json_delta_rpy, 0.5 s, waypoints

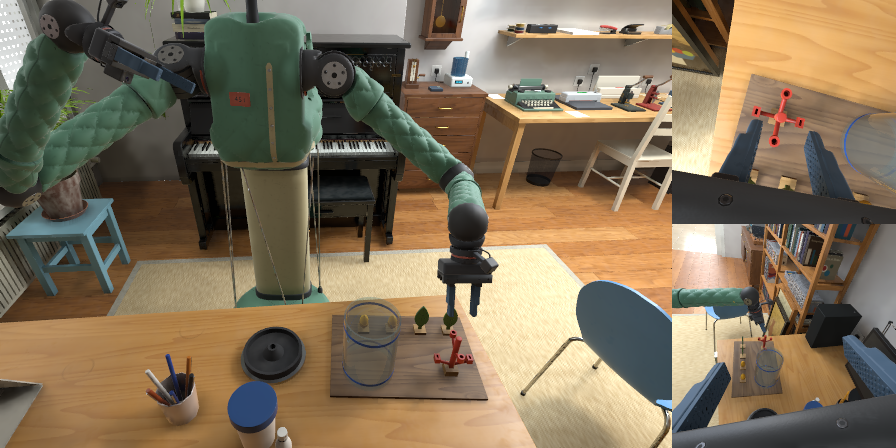R 608 -57 686, 26 89 -37, 91 -11 39, 110. L 711 540 204, 40 1 -92, 1 -100 0, 42. Camera 1322 226 840, -84 2 -55, 2 100 2

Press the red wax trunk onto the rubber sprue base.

{"right": {"position": {"x": 0.0, "y": 0.1, "z": 0.0}, "rotation": {"roll": 0.1, "pitch": -0.1, "yaw": 0.0}}, "left": {"position": {"x": 22.1, "y": 0.7, "z": -91.8}, "rotation": {"roll": -0.1, "pitch": 0.1, "yaw": 0.5}}}
